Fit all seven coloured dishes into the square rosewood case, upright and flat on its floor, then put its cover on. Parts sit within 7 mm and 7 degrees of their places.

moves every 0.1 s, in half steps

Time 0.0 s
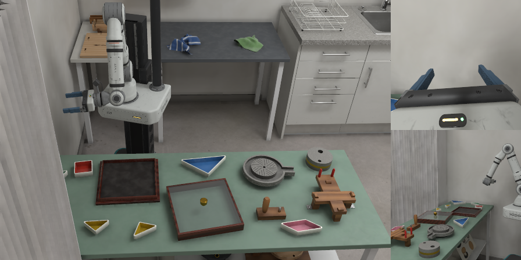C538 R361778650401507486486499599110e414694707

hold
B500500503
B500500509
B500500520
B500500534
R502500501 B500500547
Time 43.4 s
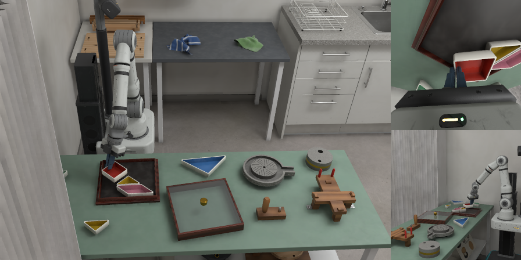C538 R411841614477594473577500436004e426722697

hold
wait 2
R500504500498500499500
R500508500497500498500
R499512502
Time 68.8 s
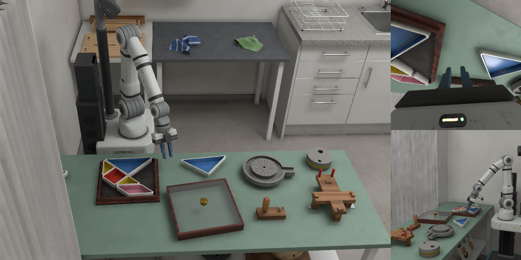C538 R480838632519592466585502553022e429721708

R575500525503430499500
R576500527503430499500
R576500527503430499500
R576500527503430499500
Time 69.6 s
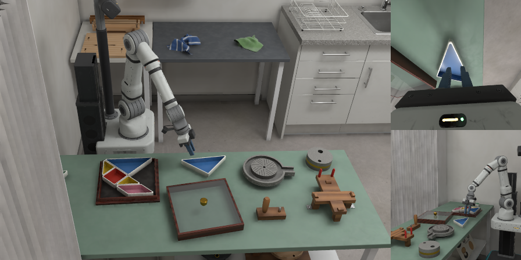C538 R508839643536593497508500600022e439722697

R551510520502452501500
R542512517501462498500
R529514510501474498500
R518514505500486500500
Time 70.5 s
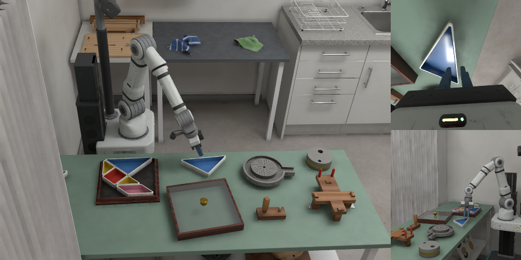C538 R517842646536593507483500599022e447725691

R506514502501500498500
R512528503
R517540504
R517538504
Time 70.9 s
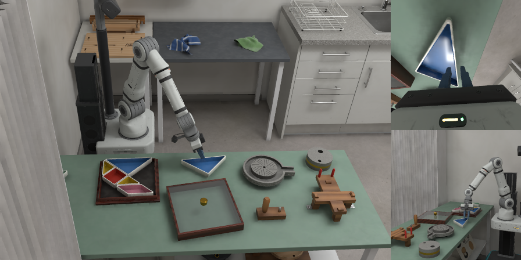C538 R519848647536593507483499599022e450726688

R513532502
R509522501
R504510501
hold
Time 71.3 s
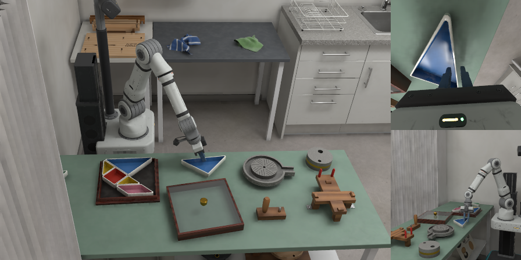C538 R521852647536593507483499599022e454728685

hold
R500500500500500500478
hold
hold
hold
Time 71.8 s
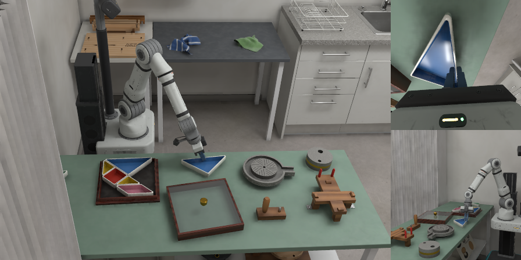C538 R521852647536593507483499599005e454728685

hold
hold
R498496499
R495484497500504500500
R488466492500510500500
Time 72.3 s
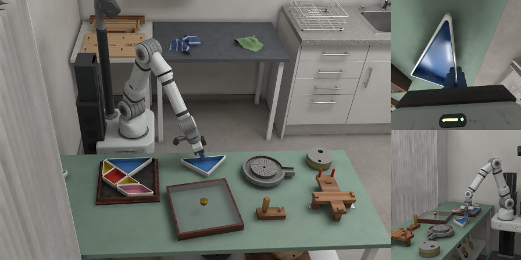C538 R520850647536593507485499599005e453728686

R474452482500524500500
R454446471500538500500
R438452463500548500500
R430460460498554499500
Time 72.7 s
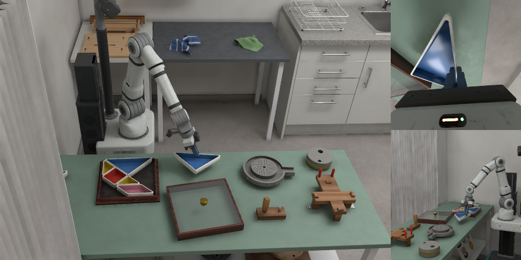C538 R513841642537593499507499600005e444724692

R430470457498558499500
R429474459500558500500
R427480458499558502500
R427482458499558502500
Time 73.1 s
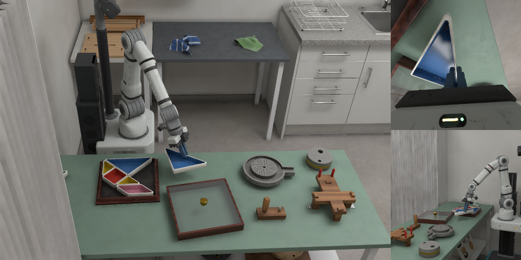C538 R497836632533593483550499587005e436722699

R427484458499558502500
R426486457499558502500
R424490458499558502500
R426492459500558500500
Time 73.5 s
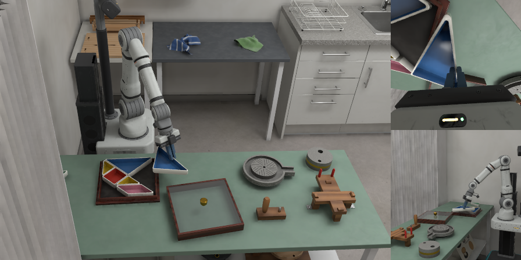C538 R484834624524593473577499564005e432721703

R426494459500558500500
R426498459499558502500
R431504463499554502500
R441510469499546502500
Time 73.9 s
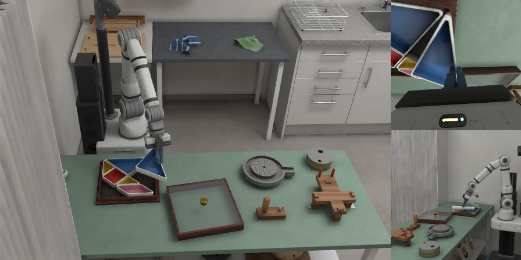C538 R468834616511593465597499526005e431721702

R454518476499536502500
R465526484499528502500
R480526491500516500500
R491518496
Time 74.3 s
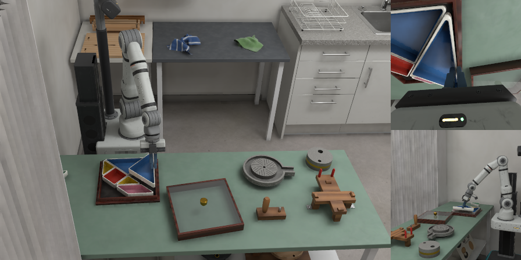C538 R462839612505593464599499510005e432722698

R498508499
R500504500
hold
hold
hold
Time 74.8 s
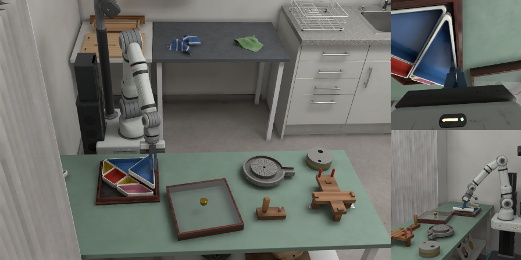C538 R462840612505593464599499510005e433722697

R500500500501500503500
R501504498499502504500
R502510497499502504500
R501510498499500504500
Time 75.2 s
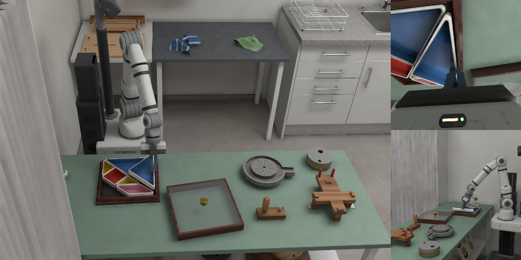C538 R462841612502593464600501509005e433722695

R500510500
R499510502
R500512500
R500512500
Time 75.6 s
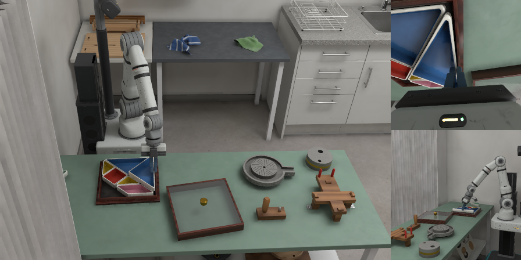C538 R462843612502593464600502510005e434722693

R500510500
R499510502
R499512502
R500512500
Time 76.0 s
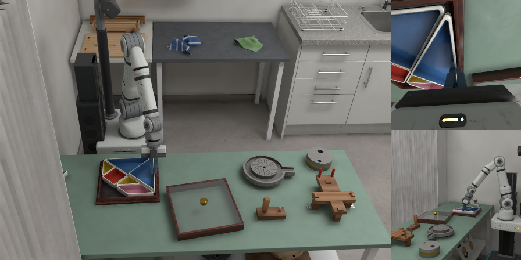C538 R462846612502593464600502510005e435723691

R500510500
R500510500
R500510500
R500510500
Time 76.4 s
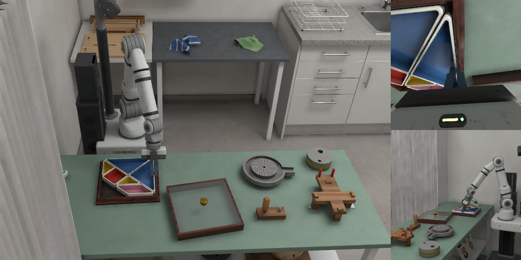C538 R462848612502593464600502510005e436723689

hold
hold
R500502500500500500517
hold
hold
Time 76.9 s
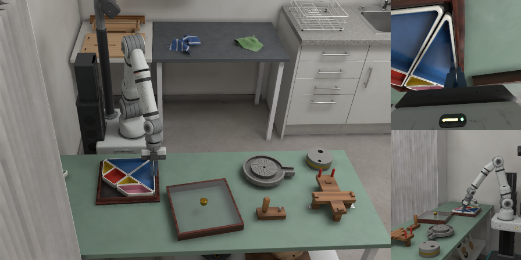C538 R462849612502593464600502510005e436724689

hold
hold
hold
R500498500
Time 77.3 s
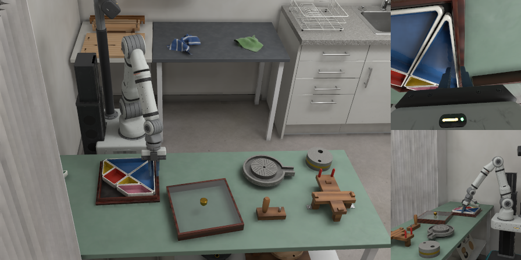C538 R462849612502593464600502510022e436724688

R500482500
R494466501500502500500
R468454500500512500500
R438454502500522500500
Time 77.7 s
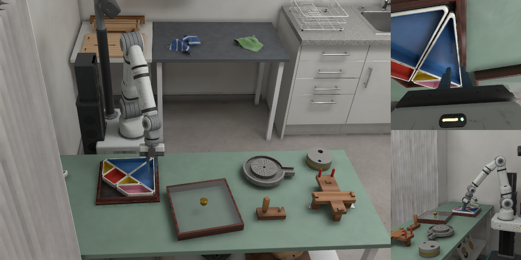C538 R459843612500593464600502504022e434722693

R412464501500532500500
R397478502500536500500
R388488501500540500500
R384492503500542500500
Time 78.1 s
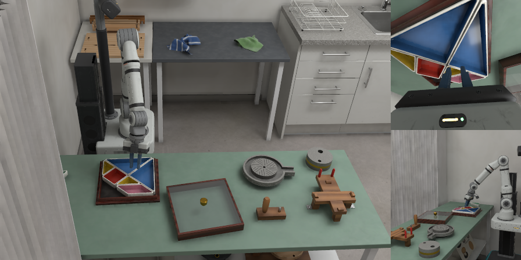C538 R441838612493593464599501483022e429721700

R384494503500542500500
R381498504499542502500
R380498503499544502500
R378500504499544502500
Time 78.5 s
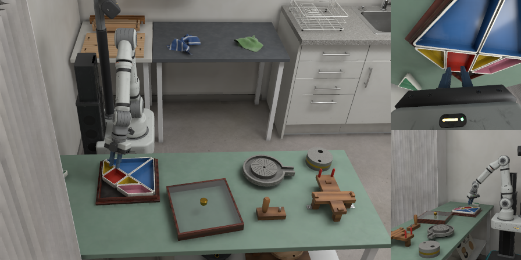C538 R415837612482593468588500452022e427721701

R378500504499544502500
R378498504499544502500
R381498504499544502500
R381498504501544503500
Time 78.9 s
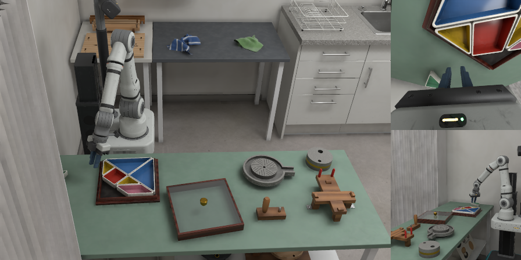C538 R391837613474593474570500428022e424722697

R383500505501542503500
R386500504499542502500
R390502505500540500500
R394504503500538500500
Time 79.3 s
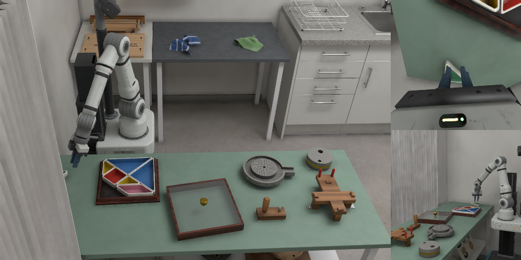C538 R369837613468593483547500412022e418723690

R400508502499534502500
R408510503501532503500
R426512503501526503500
R441516501499520502500
